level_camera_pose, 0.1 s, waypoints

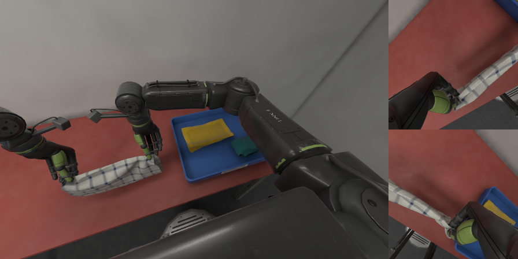R -162 431 225, 19 77 -61, -24 64 73, 0, tips 13 37 124, 19 50 125, 5 52 127, -12 47 121, -28 49 109. L -396 431 147, 20 76 -62, 24 -65 -72, 0, tips 16 -39 125, 22 -52 126, 3 -48 126, -12 -47 122, -27 -49 109. Base. Camera 608, 0 78 62, 100 0 0
R459608306519577439476564573000t500500500i500500500m500500500r500500500l500500500 L401608287520576438524435428000t500500500i500500500m500500500r500500500l500500500 B500500500

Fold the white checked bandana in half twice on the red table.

R459615311518578440476563574000t504521492i500488495m500491496 L401615291519577439524437427000t501479491i498513495m501506497 B499500500
